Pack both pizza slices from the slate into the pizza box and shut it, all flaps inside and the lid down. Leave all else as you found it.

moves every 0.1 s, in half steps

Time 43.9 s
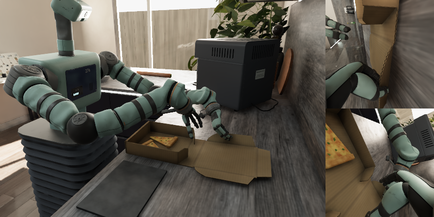C520 R532590442535593485539500592081t513490603i518587605m503590605e446564397 L569605457568568473537500593003t516467604i517450605m504453604e493580534

Rt500494497i501508496m500514496
Rt499487494i501507497
Rt499485493i501507497m500513496
Rt499490495i501507497m500508498
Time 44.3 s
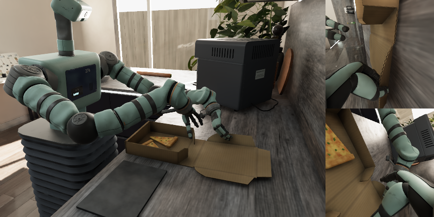C520 R532590442535593485539500592081t512478598i519592603m503604601e446564397 L569605457568568473537500593003t516467604i517450605m504453604e493580534

Rt499495497m500506498
Ri501506497
Ri501507496
Ri501507496
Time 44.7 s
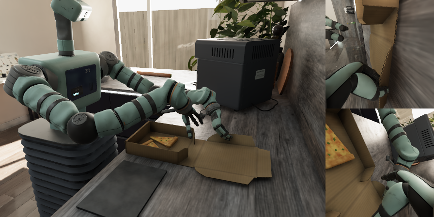C520 R532590442535593485539500592081t511475596i520599600m503609600e446564397 L569605457568568473537500593003t516467604i517450605m504453604e493580534

hold
Ri500506496
Ri500506495
Ri500506496 Lt499495498i500506498
R498500500
